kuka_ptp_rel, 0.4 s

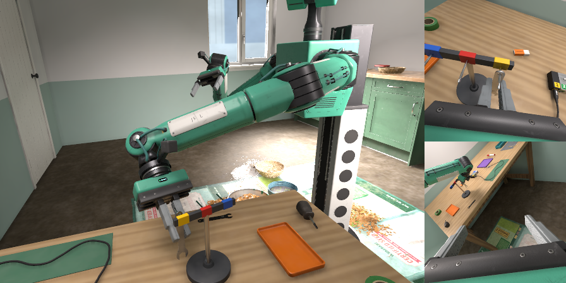R joints 48 23 -36 129 -124 80 31, 511 5 272, 42 75 -50, 75 -60 -27, 110. L joints 89 47 -113 53 59 -97 -59, 641 679 98, -31 72 -62, 92 39 0, 13. Torso joints 585. Camera 629 1113 430, -12 -94 -33, -99 14 -3

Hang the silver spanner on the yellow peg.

L: PTP_REL {A1 -0.06, A2 0.01, A3 0.03, A4 0.01, A5 -0.03, A6 0.06, A7 0.10}
L: GRIP(34.4)
